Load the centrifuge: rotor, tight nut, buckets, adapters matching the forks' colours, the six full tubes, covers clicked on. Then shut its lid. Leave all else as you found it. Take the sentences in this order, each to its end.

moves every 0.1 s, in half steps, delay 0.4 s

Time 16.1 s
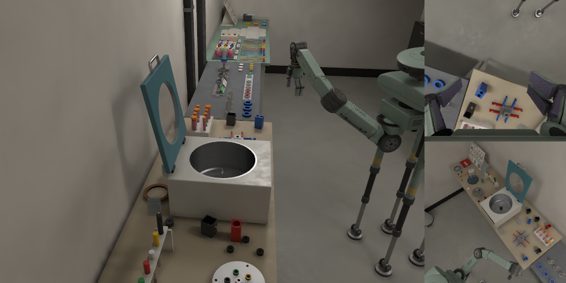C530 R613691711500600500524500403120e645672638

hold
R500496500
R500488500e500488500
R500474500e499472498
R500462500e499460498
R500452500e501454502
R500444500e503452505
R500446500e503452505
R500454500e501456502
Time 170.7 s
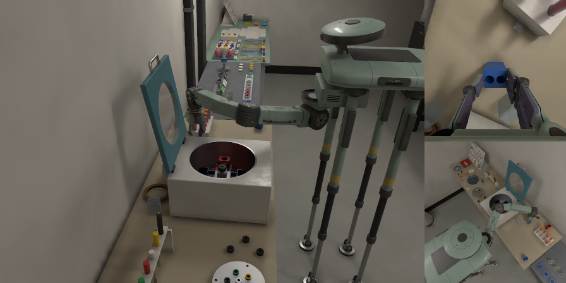C530 R478729655500600500590500544044e538663587

R536422435500476500500e542478449
R534422431501474497500e544476453
R529422432501474497500
R524422430499474498500
R518424429499474498500
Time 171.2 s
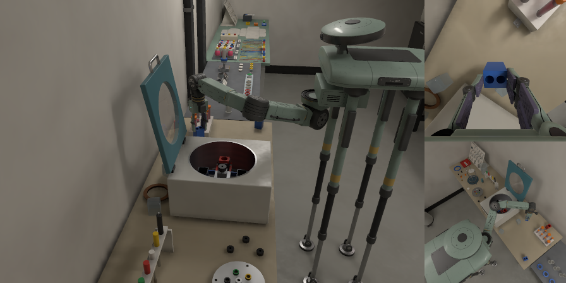C530 R484708643499600500582501557044e548653576

R511424424499472498500
R507436417500472500500
R504448409500472500500
R502466401500472500500
R501480397499472498500
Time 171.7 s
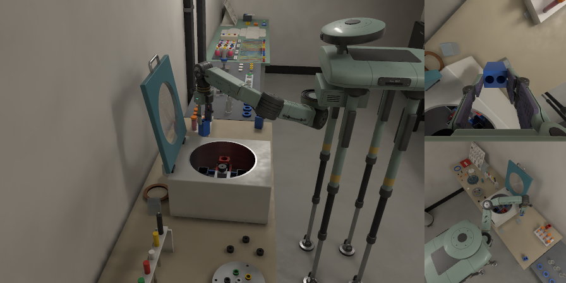C530 R490687625500600500566500575044e560644568

R504494393499472498500
R503502391498470501500
R503512391498470501500
R504520393500472500500
R503532400500472500500
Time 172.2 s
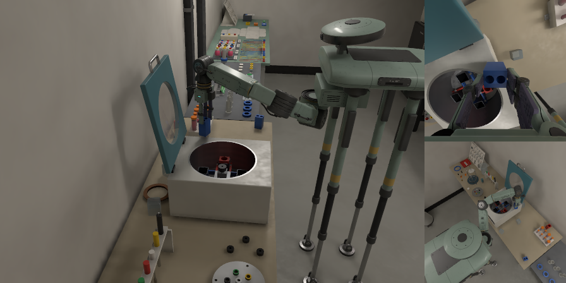C530 R491677600500600501545499589044e570641560

R502544410498474501500
R502550433497480499500
R501550455499488498500
R499534479500494500500
R500516493
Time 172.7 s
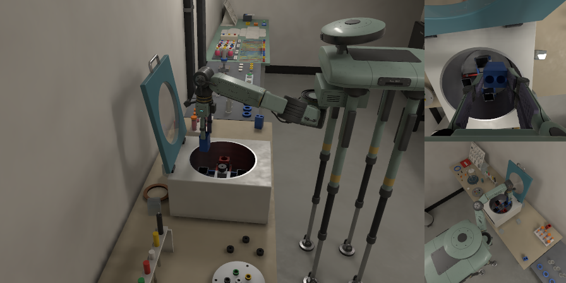C530 R492682572500600501520499598044e578645553

hold
hold
R501500502
hold
R500500500
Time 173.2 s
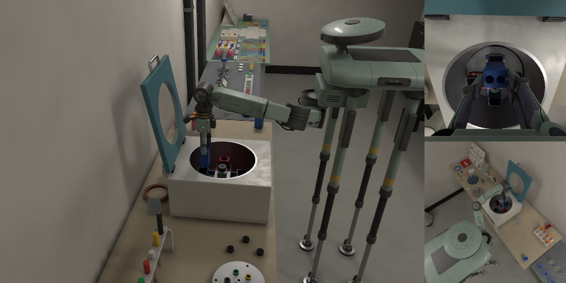C530 R492691564500600500512500599044e579649550

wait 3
R494512501
R488526503
R486536504
R488536503
R494530501
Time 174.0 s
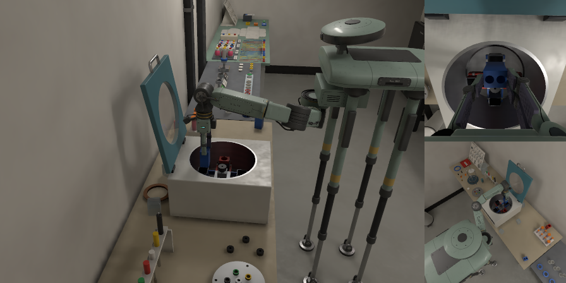C530 R492692564500600500512500599044e579649550

R498524501
hold
R500504500
hold
hold
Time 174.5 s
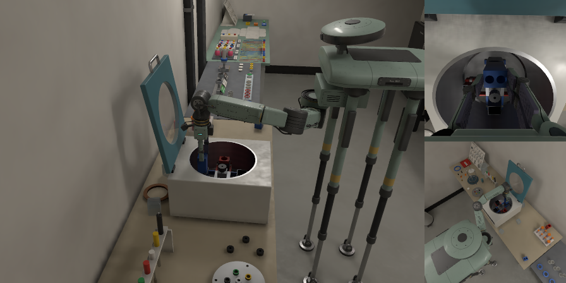C530 R489701564500600500512500599044e577653549

R500522500
R500546500
R500560500
R500556500
R500544500
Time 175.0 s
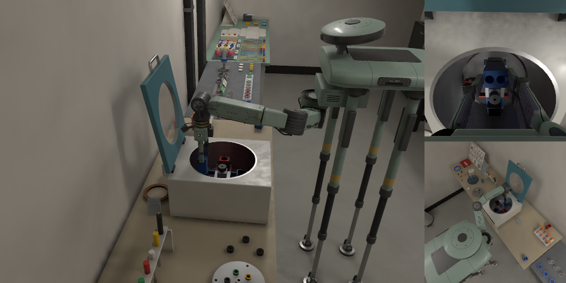C530 R489703565500600500512500599044e577654549

R500532500
R500516500
R500504500
hold
hold
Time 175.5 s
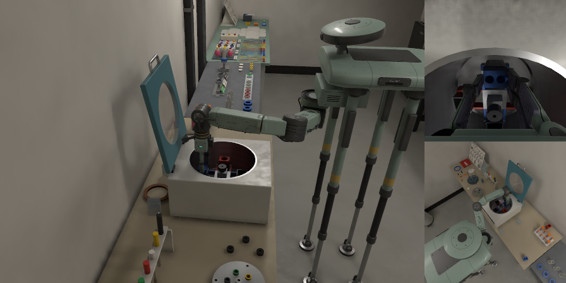C530 R489716564500600500512500599044e578660546

R500502500500500500514
hold
hold
hold
hold
hold
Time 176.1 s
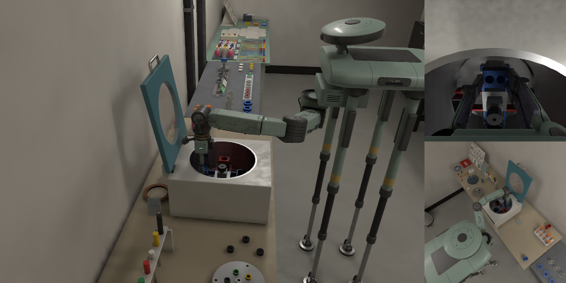C530 R489716565500600500512500599048e578660546

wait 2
R503476505
R505452513500502500500
R516428530
R524420548500504500492
R534426568500504500500
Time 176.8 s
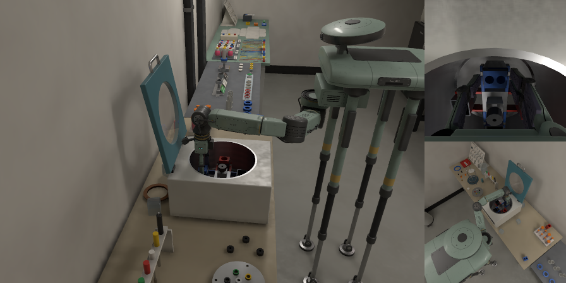C530 R489715565500600500512500599058e578659547

R542444582500504500500
R546466593500506500500
R549484599502506499500e502502499
R550496600502506499500e493514497
R550500600e490504503
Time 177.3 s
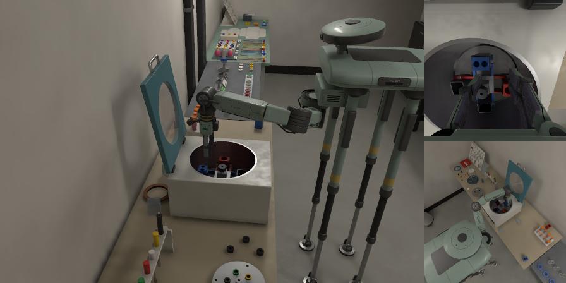C530 R497697579499600500515500599050e581649549

R551502602501504497500
R550506600501506497500
R551510602502506499500e467514510
R550512600502504499500e459522510
R548516600502506499500
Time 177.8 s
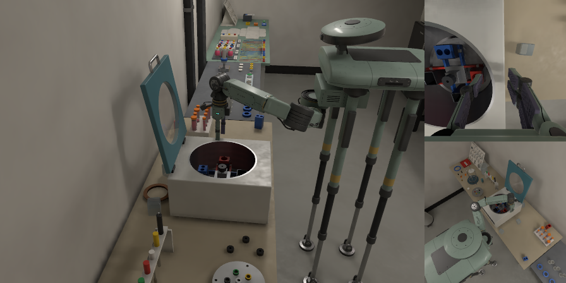C530 R510695604499600499519501598050e581648550

R549518601502506499500
R550518600502504499500e446514530
R552518599502504499500e438518537
R549520599502506499500e439510546
R549518599502506499500e432516554
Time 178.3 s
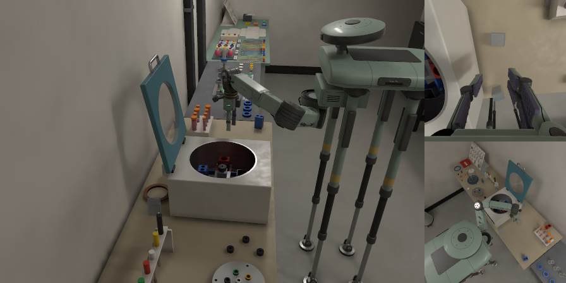C530 R523698630500600499525501597050e572648555

R548518597502506499500e432514561
R549520599e438498572
R548518597500504500500e438504579
R550518600500506500500e432516589
R548520600503506501500e444508594
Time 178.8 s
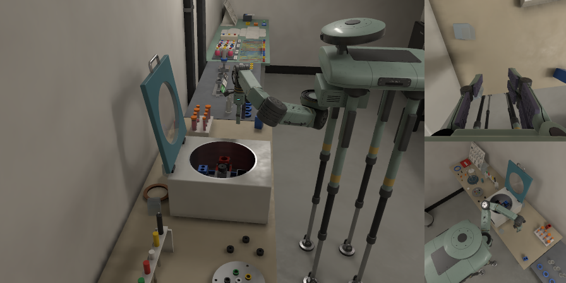C530 R537703656500600500529500596050e555651568

R548518597503504501500e455500597
R551518598502504499500e451520606
R550518600502506499500e457522616
R547520598502506499500e473508611
R549518599501506502500e485496611
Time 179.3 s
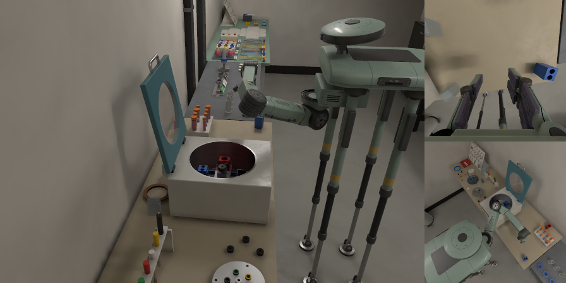C530 R550708682499600500533501594050e540652592

R548520597501504502500
R546526593502504499500
R537534574502504499500
R525536550
R511526526
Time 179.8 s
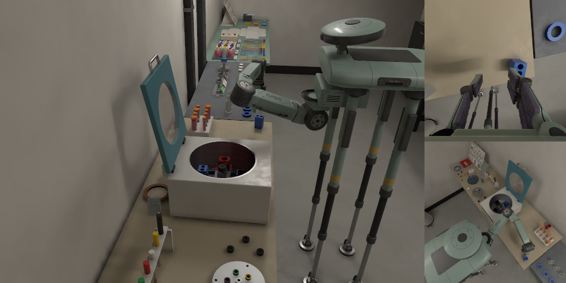C530 R563713708499600499538501593050e533654623

R503516510
hold
R499502498
hold
hold
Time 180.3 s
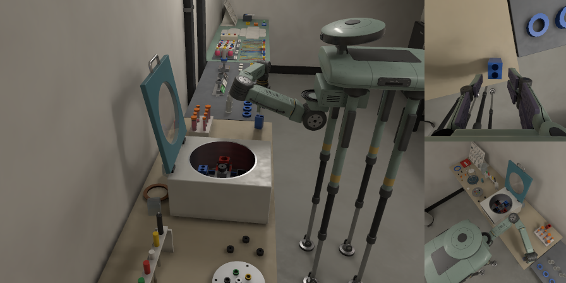C530 R569720720500600500539501592050e534656637

R499522498500502500500
R500544496
R501556497500502500500
R500550500
R500532500
hold
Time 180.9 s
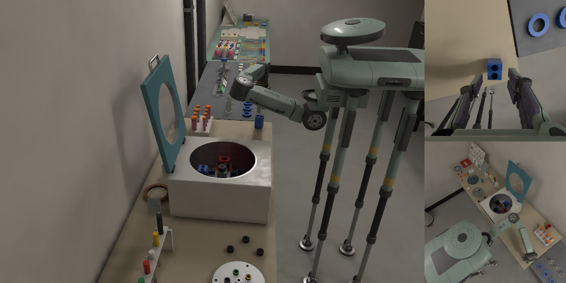C530 R569724719500600500540500592050e533658637

hold
R500500500500500500473
R500500500
hold
hold
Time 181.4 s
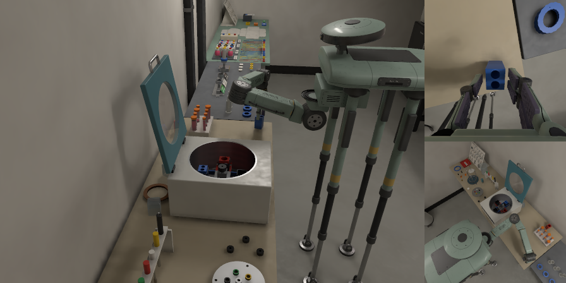C530 R569732719500600500540500591050e532661637

hold
hold
hold
hold
hold
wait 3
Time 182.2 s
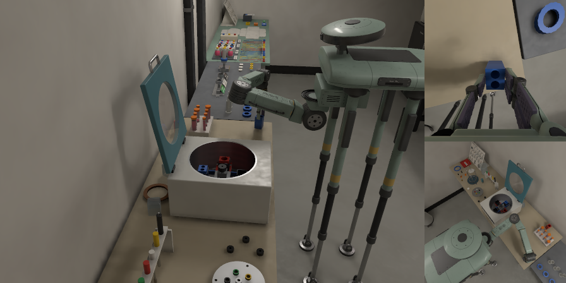C530 R569732719500600500540500591036e532661637

R500476496500502500500
R497452488
R490436464500508500500
R486434436500514500500e499482428
R479440415500520500500
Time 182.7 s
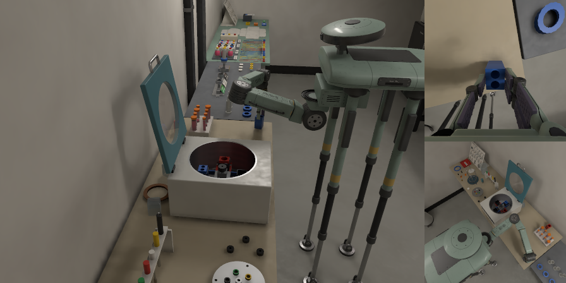C530 R569730719500600500541500591036e532660637

R478452404500522500500
R478460401497522499500
R477460399497522499500
R477460399497524499500
R477462399499524498500e525524397
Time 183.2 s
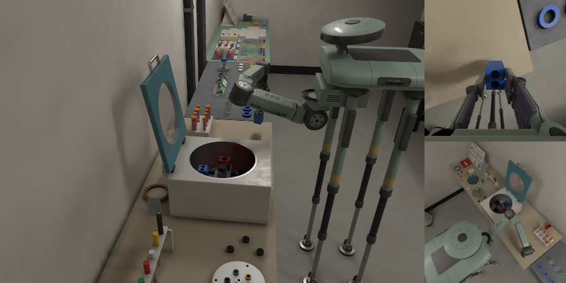C530 R565715702499600501552499585036e533655617

R476462398499522498500e530530398
R476460398498522501500e545512396
R476460398498524501500e563490395
R477460399497524499500e576478397
R477462399497522499500e584478403
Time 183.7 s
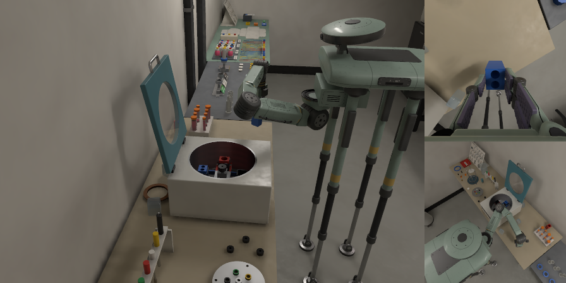C530 R559704676500600501569499573036e538660588

R476460398497522499500e589484410
R477460399500522500500e598482418
R476460398500524500500e607478425
R476460398498524501500e603480439
R476460400497522499500e601478451
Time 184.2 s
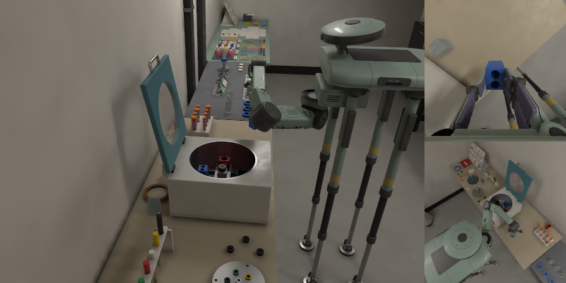C530 R553694649500600500582500557036e558657562

R476460400499522498500e596482462
R477462399500522500500e588486471
R475466396498524501500e582490474
R476474393498524501500e584480485
R475484396498524501500e576484490
